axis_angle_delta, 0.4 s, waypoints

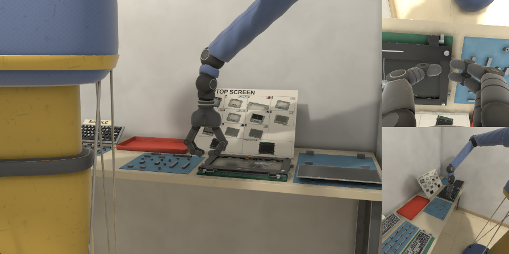R 472 -517 45, 0 1 -100, 40 92 0, 16, tips 0 -20 159, 15 18 160, -15 18 160. Base. Camera -1107 -268 442, 98 -12 -18, -12 -99 0

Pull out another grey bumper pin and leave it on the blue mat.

position: 12.2 -5.0 0.2; rotation: -0.61 0.77 0.17 0.2; gripper: 1.5; thumb: 0.0 -0.1 0.0; index: 0.0 0.0 0.0; middle: 0.0 0.0 0.0
base: 0.0 0.0 0.0
